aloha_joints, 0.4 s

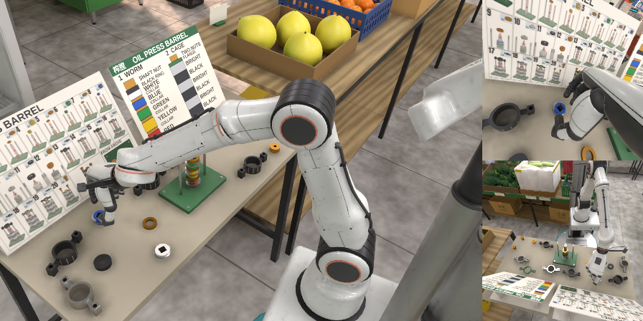R joints -8 18 112 -54 24 82, 700 61 43, 14 20 -97, 82 -57 0, 31, tips 23 30 158, 23 102 159, 9 62 105, -14 57 94, -30 55 85. Torso joints 406. Base. Camera 73 635 959, 27 -69 -67, -91 -41 6
[-0.139, 0.308, 1.948, -0.944, 0.419, 1.433, 0.22, 0.023, 0.030, 0.158, 0.023, 0.102, 0.159, 0.009, 0.062, 0.105, -0.014, 0.057, 0.094, -0.030, 0.055, 0.085, 0.406, 0.000, 0.000, 0.000]

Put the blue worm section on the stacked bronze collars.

[-0.138, 0.326, 1.961, -1.010, 0.396, 1.513, 0.23, 0.023, 0.030, 0.158, 0.023, 0.102, 0.159, 0.009, 0.062, 0.104, -0.014, 0.057, 0.093, -0.030, 0.055, 0.084, 0.406, 0.000, 0.000, 0.000]
